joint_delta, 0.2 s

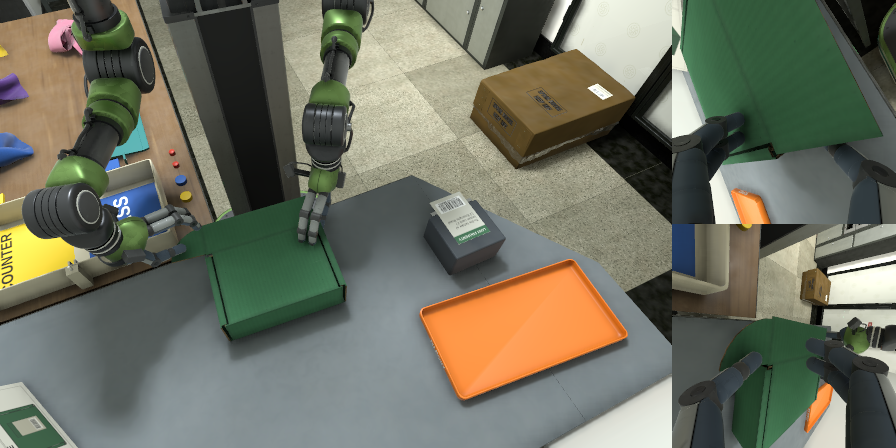R joints 16 -7 106 8 -105 -125, 358 -193 125, -28 71 -64, -23 60 77, 48, tips 0 -33 145, 12 32 146, -12 32 146. L joints -26 -19 108 0 -89 -10, 383 57 57, 52 -38 -77, -62 46 -64, 79, tips 0 46 146, 12 -50 146, -12 -50 146. Torso joints 792. Base. Camera 861 -57 821, -52 18 -84, 32 95 0

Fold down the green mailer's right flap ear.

R496500442498558496501t500500500i500501500m500501500 L499509488498491500484t500497500i500506501m500505501 B500500500
